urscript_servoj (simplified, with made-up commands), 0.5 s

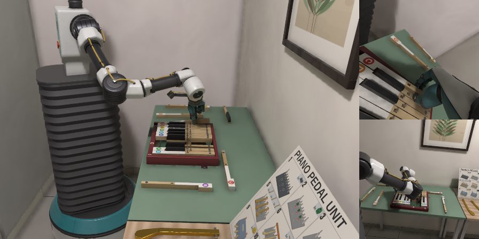R joints 9 56 91 88 -76 -69, 430 -438 58, 11 -3 -99, 42 91 1, 10, tips 15 33 125, 24 58 126, 7 58 126, -10 42 56, -22 42 51. Torso joints 354. Base. Camera -153 -1617 665, 36 83 -42, 92 -39 2
servoj([0.1535, 0.9774, 1.5881, 1.5343, -1.3288, -1.1976])
rq_move(228)
set_thumb([0.015, 0.033, 0.125])
set_index([0.024, 0.058, 0.126])
set_middle([0.007, 0.058, 0.126])
set_ring([-0.010, 0.042, 0.056])
set_little([-0.022, 0.042, 0.051])
set_torso([0.354])
set_base([0.000, 0.000, 0.0000])

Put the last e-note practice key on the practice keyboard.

servoj([0.1534, 0.9778, 1.5885, 1.5348, -1.3292, -1.1967])
rq_move(209)
set_thumb([0.015, 0.031, 0.124])
set_index([0.024, 0.062, 0.126])
set_middle([0.007, 0.062, 0.126])
set_ring([-0.010, 0.042, 0.060])
set_little([-0.022, 0.041, 0.054])
